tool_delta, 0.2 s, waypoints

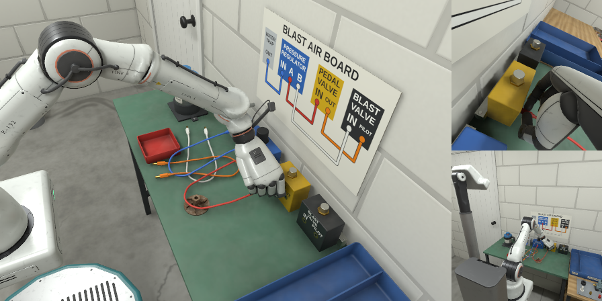R 148 758 664, 20 97 16, 43 7 -90, 0, tips 22 53 154, 26 79 156, 9 64 90, -15 61 80, -31 59 73. Base. Camera 796, 1 67 74, 100 -1 0

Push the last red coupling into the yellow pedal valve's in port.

R509495501507499500500t507530481i507472480m500501500r500500500l501499500 B500500500
